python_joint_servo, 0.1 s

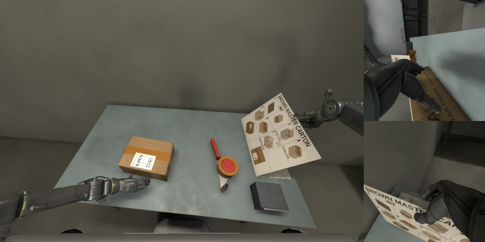R joints 73 69 -91 59 83 -45 108, 576 -590 273, 58 38 -72, -7 -86 -50, 40, tips 13 13 104, 17 65 105, 4 66 105, -11 66 102, -24 68 92. L joints 28 65 -91 97 6 18 -30, 338 215 64, 66 -25 -71, 35 94 0, 81, tips 13 11 103, 18 -89 104, 3 -89 105, -11 -90 102, -23 -88 85. Torso joints 872. Base. Head 0 50. Camera 131 -1 778, 64 0 -77, 0 -100 0
right.servo_j([1.270, 1.205, -1.585, 1.023, 1.445, -0.793, 1.883])
right.gripper.move(0.040)
right.move_thumb(0.013, 0.013, 0.104)
right.move_index(0.017, 0.065, 0.105)
right.move_middle(0.004, 0.066, 0.105)
right.move_ring(-0.011, 0.066, 0.102)
right.move_little(-0.024, 0.068, 0.092)
left.servo_j([0.495, 1.131, -1.596, 1.687, 0.113, 0.313, -0.523])
left.gripper.move(0.081)
left.move_thumb(0.013, 0.011, 0.103)
left.move_index(0.018, -0.089, 0.104)
left.move_middle(0.003, -0.089, 0.105)
left.move_ring(-0.011, -0.090, 0.102)
left.move_little(-0.023, -0.088, 0.085)
torso.move(0.872)
base.move(0.000, 0.000, 0.000)
head.move(-0.001, 0.871)

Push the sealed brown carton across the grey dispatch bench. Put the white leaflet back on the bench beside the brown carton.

right.servo_j([1.217, 1.179, -1.601, 1.044, 1.402, -0.735, 1.970])
left.servo_j([0.511, 1.059, -1.606, 1.585, 0.104, 0.340, -0.504])
left.move_thumb(0.013, 0.010, 0.104)
left.move_middle(0.004, -0.089, 0.105)
left.move_little(-0.023, -0.088, 0.086)
